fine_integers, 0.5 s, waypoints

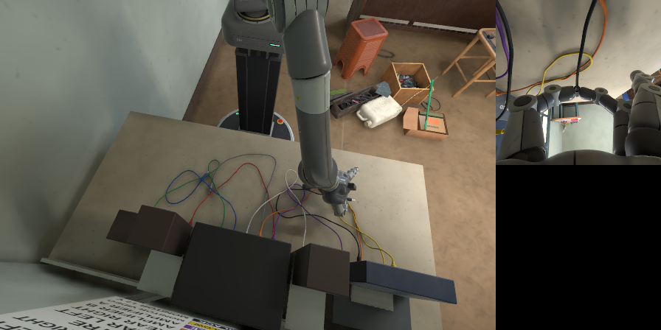R 554 445 66, -10 57 -81, -99 -1 12, 4, tips 0 -17 158, 30 99 175, 0 11 161, -30 108 170. Base. Camera 876 158 863, -42 -10 -90, -22 98 0
55367,44459,6589,-18856,19419,7203,439,0,-1700,15817,3034,9928,17461,0,1069,16058,-3034,10766,17032,0,0,0

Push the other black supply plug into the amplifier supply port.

55886,42826,7528,-18005,20038,7065,0,0,-1050,15498,3034,9456,17664,0,-35,15429,-3034,10265,17323,19,0,-4
